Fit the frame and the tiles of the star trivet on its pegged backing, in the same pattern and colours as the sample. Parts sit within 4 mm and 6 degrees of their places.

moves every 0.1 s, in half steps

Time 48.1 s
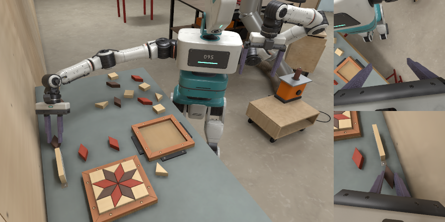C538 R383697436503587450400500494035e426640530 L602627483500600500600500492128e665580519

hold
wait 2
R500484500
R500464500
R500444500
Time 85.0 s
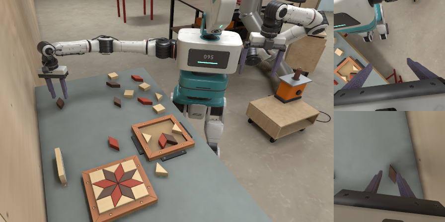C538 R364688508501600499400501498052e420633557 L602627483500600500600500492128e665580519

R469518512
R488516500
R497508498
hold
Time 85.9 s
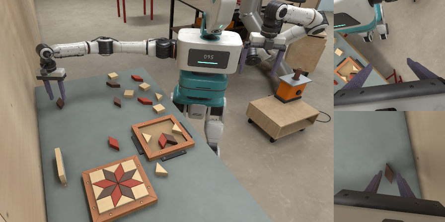C538 R361692509500600500400500498052e420634554 L602627483500600500600500492128e665580519

R501526498
R500526500
R500520500
R500514500
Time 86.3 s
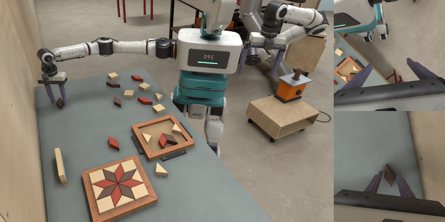C538 R361697509500600500400500498052e420635555 L602627483500600500600500492128e665580519

hold
hold
R501500498
R501500498500500500473
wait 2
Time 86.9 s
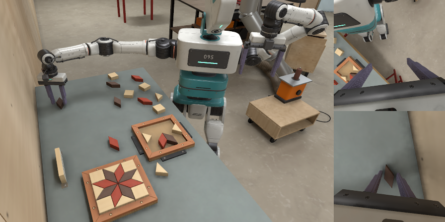C538 R361698509500600500400500498052e420635555 L602627483500600500600500492128e665580519

hold
hold
hold
hold
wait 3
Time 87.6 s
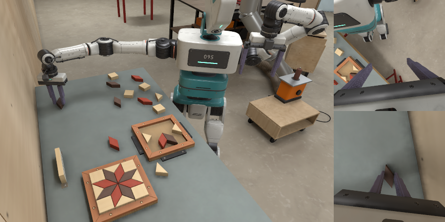C538 R361698509500600500400500498035e420635555 L602627483500600500600500492128e665580519

R500484500
R507466497500502500500
R527446491500506500500
R550434484500512500500
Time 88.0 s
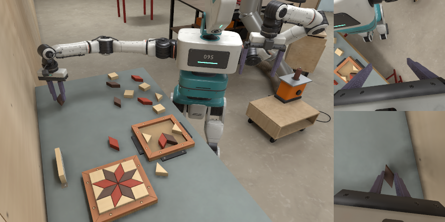C538 R365689507500600500400500501035e420634557 L602627483500600500600500492128e665580519

R578448478500518500500
R602474469501522498500
R615492466501526498500
R622498463499528497500
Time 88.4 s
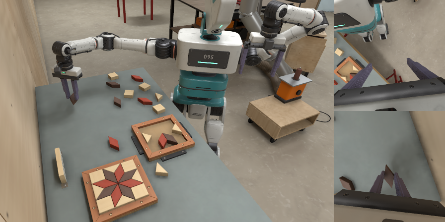C538 R388683500498600500402498519035e420632566 L602627483500600500600500492128e665580519

R625502462499528497500
R626502461499526497500
R626502461499526497500
R624502459500528496500
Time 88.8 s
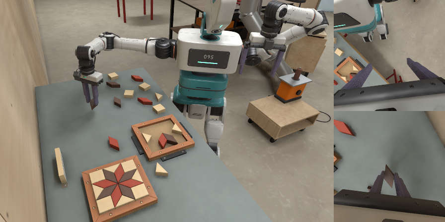C538 R415683492498600500408498539035e420631567 L602627483500600500600500492128e665580519

R624502459500528496500
R624502459499528497500
R624500459498528499500
R624500459499526497500e504510425 Le500500500
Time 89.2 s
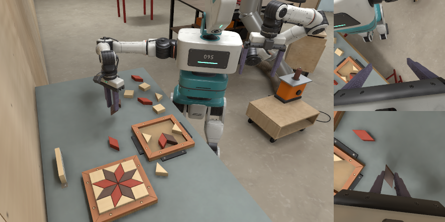C538 R443684484499600500418499557035e420634555 L602627483500600500600500492128e665580519

R623500461499526497500e510506416
R623500461499528497500
R623502461501528498500
R621500460500528500500
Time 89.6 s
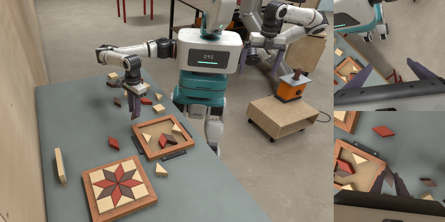C538 R470684475499600500431499573035e424636534 L602627483500600500600500492128e665580519

R621500460498528499500
R622500463499528497500e550486404
R617500464499526497500e559478409
R606500467498524499500e558476423 Le500500500
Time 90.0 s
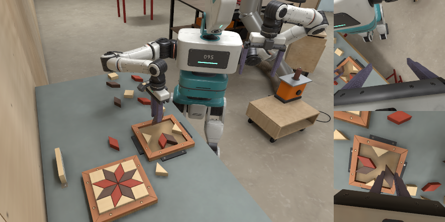C538 R497684467499600500447499585035e436635512 L602627483500600500600500492128e665580519

R581510473498520499500e549480444
R554520482498514499500e534494465
R527522491e513504487
R509518496
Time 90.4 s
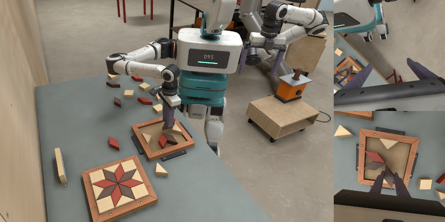C538 R507688463500600500455500589035e444633502 L602628483500600500600500492128e665580519

R500510500
R500504500
hold
R500500500
hold
R500500500
R501504498
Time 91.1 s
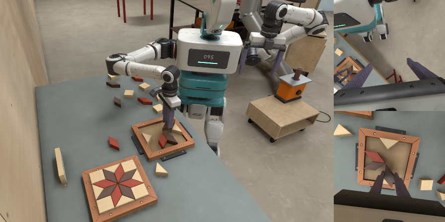C538 R507689463500600500455500589035e444633503 L602627483500600500600500492128e665580519

R501508498
R500510500
R500510500
R500510500
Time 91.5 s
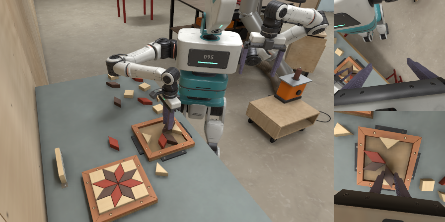C538 R507691463500600500455500589035e444634503 L602627483500600500600500492128e665580519

R500510500
R500510500
R500510500
R500512500
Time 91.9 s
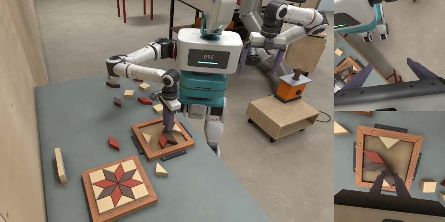C538 R507693463500600500455500589035e444635503 L602627483500600500600500492128e665580519

R500512500
R500510500
R500508500
R500506500500500500510
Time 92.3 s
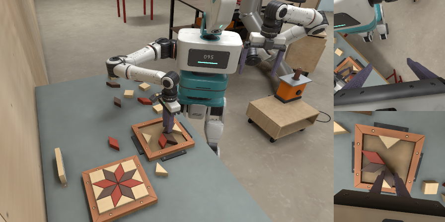C538 R507695463500600500455500589035e444636503 L602627483500600500600500492128e665580519

R500504500500502500506
hold
R500502500500500500500
hold
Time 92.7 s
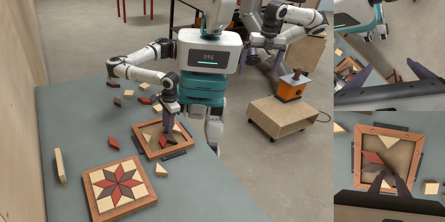C538 R507696463500600500455500589041e444637503 L602627483500600500600500492128e665580519

hold
R500486500
R497472501500502500511
R486462496500506500500
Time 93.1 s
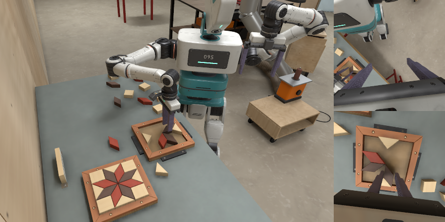C538 R507692463500600500456500590041e444635503 L602627483500600500600500492128e665580519

R469460485500514500500
R440474475500526500500
R416490464500538500500
R397498457500548500500
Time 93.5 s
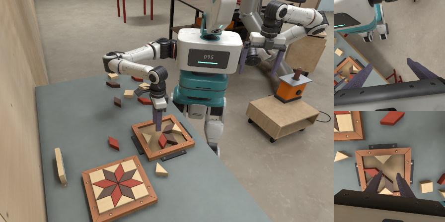C538 R492687457500600500478500598052e439633507 L602627483500600500600500492128e665580519

R384500451500552500500
R380500451500554500500
R381500452499554502500
R386500453499552502500
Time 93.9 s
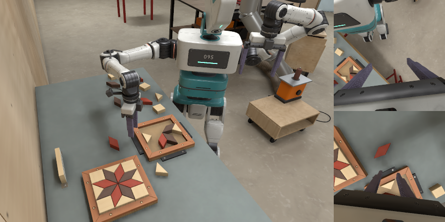C538 R465687446501600501520499598052e435633513 L602627483500600500600500492128e665580519

R396500454499548502500
R419508464499538502500
R447516476499524502500
R472518488499512502500
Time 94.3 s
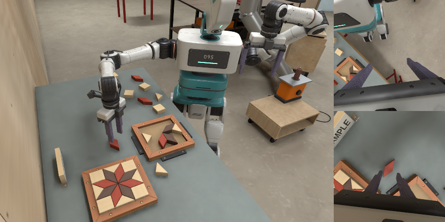C538 R449689439501600501544499590052e436634512 L602627483500600500600500492128e665580519

R492516495
R499510497
R501502498499500502500
R500500500
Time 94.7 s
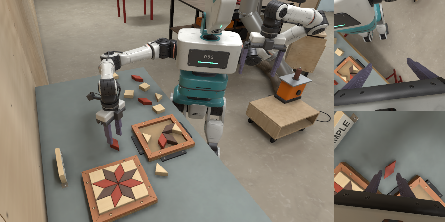C538 R449691439500600500544500590052e436634512 L602627483500600500600500492128e665580519

hold
R500502500e497494501
R500512500
R502522501
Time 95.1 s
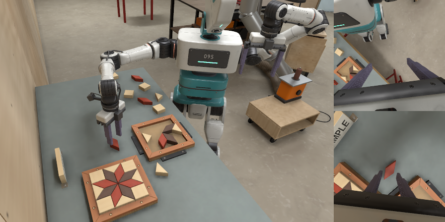C538 R449693439500600500544500590052e435634512 L602627483500600500600500492128e665579519

R503526499
R501526498
R500520500
R500514500
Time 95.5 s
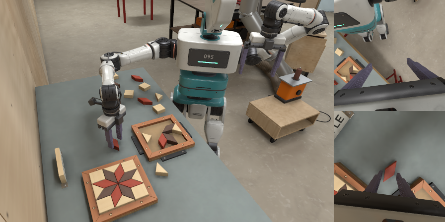C538 R449698439500600500544500590052e435636512 L602627483500600500600500492128e665579519

hold
R500502500
R500500500500500500473
hold
hold
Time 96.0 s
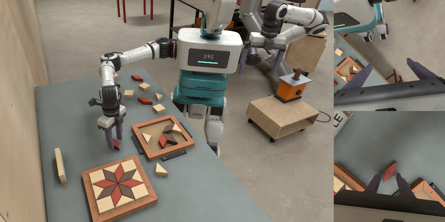C538 R449698439500600500544500590042e435636512 L602627483500600500600500492128e665579519

hold
hold
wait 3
R502484501
R510464504500496500500
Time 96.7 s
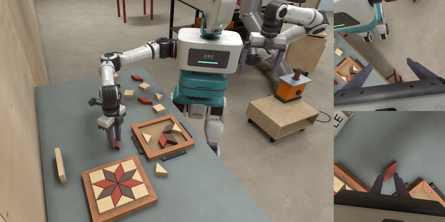C538 R449697439500600500544500590035e435636512 L602627483500600500600500492128e665579519

R530444512500480500500
R557434522500464500500
R591450535500444500500
R615474546500426500500
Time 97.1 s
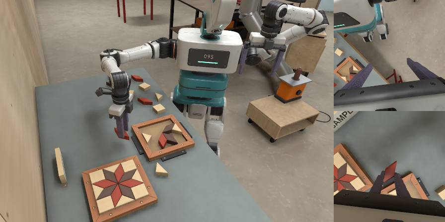C538 R462685444499600499519501598035e435632513 L602627483500600500600500492128e665579519

R625492549503420499500
R620500546503424499500
R595512536503440499500e517500480 Le500502500
R567522525501460498500
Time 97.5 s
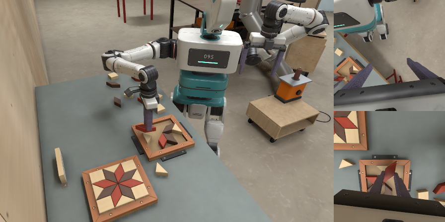C538 R486684454499600500464500593035e438632509 L602627483500600500600500492128e665579519

R535524515501478498500
R513520506501492498500
R502512501
hold
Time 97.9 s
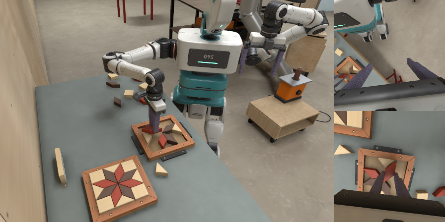C538 R491689456500600500455500589035e439634508 L602627483500600500600500492128e665580519

hold
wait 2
R500502500
R500506500
R500508500
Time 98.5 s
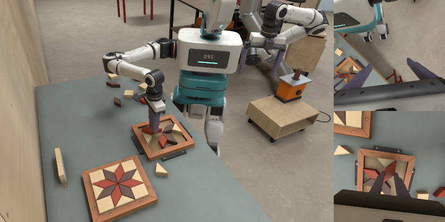C538 R491689456500600500455500590035e439634508 L602627483500600500600500492128e665580519

R500510500
R500512500
R500512500
R500510500
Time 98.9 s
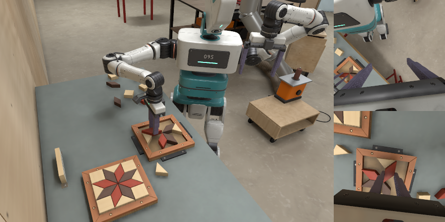C538 R491692456500600500455500590035e439635508 L602627483500600500600500492128e665580519

R500510500
R500510500
R500510500
R500510500
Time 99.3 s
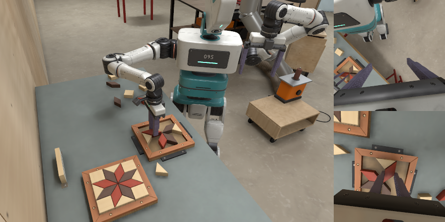C538 R491694456500600500455500590035e439636508 L602627483500600500600500492128e665580519

R500510500
R500508500
R500504500500500500510
R500504500500500500506
hold
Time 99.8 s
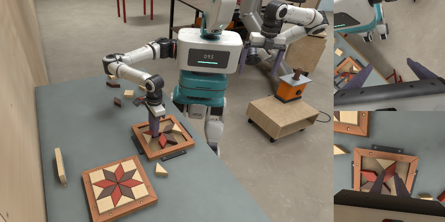C538 R491695456500600500456500590035e438636508 L602627483500600500600500492128e665580519

hold
hold
hold
hold
hold
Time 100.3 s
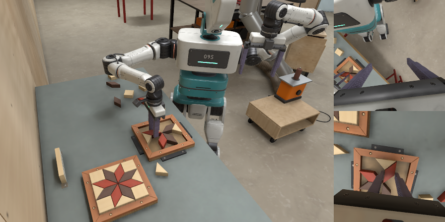C538 R491696456500600500455500590041e438637508 L602627483500600500600500492128e665580519

R500484500
R499464502500500500540
R489434510500500500540
R476408520500500500540
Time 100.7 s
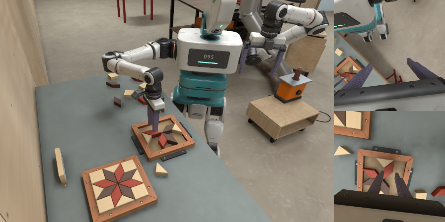C538 R489685457500600500455500590041e438634509 L602627483500600500600500492128e665580519

R454396535500500500540e476452535
R436400550500500500540e466434559
R425422559502500501540e458452575
R419448565503500499540e460482579
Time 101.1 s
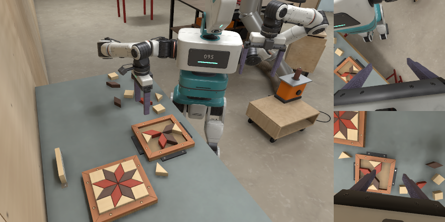C538 R475665468500600499455501589108e431622521 L602627484500600500600500492128e665579519

R423476560503500499530
R435494551
R454500535
R473502521
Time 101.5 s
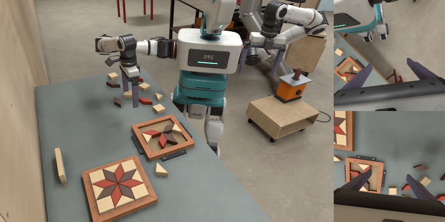C538 R462663478500600500455500590128e424624536 L602627483500600500600500492128e665580519

R486502510
hold
hold
hold
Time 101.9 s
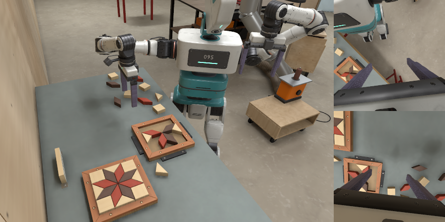C538 R461663479500600500455500590128e424625537 L602627483500600500600500492128e665580519

B500500503
B500500513
B500500527
R503500499 B500500540
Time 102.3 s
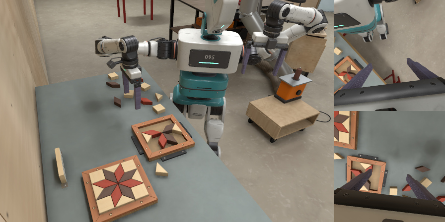C538 R466663474500600500450500587128e425625532 L606627486500600500600500498128e666580524

L502500501 B500500552
R501500498 L502500501 B500500561
B500500567
R503500499 B500500570
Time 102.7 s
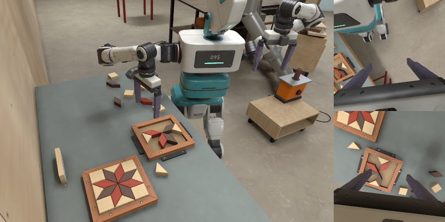C538 R486663457500600500435500576128e434625508 L621627497500600500599500517128e673580544

B500500571
B500500569
B500500565
B500500557
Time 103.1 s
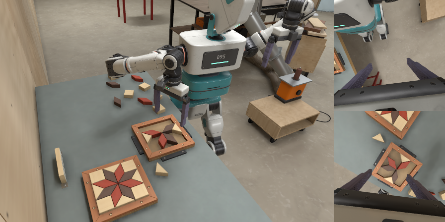C538 R511663445500600500420499560128e449625482 L634627511500600500593500537128e675580569

B500500546
R497500501 B500500534
B500500521
B501500508
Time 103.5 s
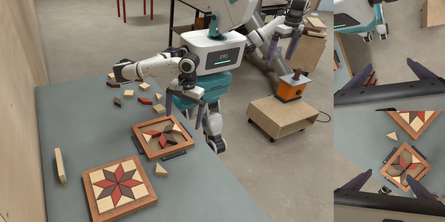C538 R522663441500600500415499553128e459625470 L639627519500600500589500545128e674580582

R498500499 L498500499 B507500500
R498500499 L499500497 B517500499
B528500500
B539500500
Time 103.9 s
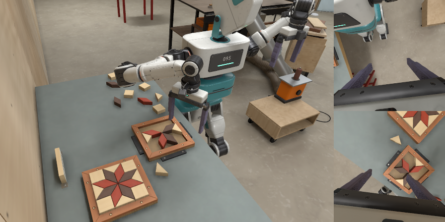C538 R526663433500600500415500553128e462625464 L643627510500600500589500545128e677580576

B548500500
B555500500
B559500500
B563500500
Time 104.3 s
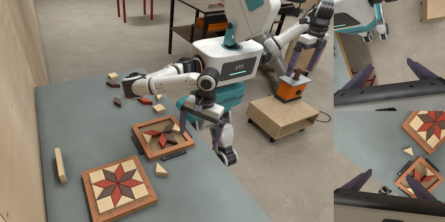C538 R537663410500600500415500553128e473625443 L654627488500600500589500545128e687580554

B564500500
B563500500
B560500500
B556500500
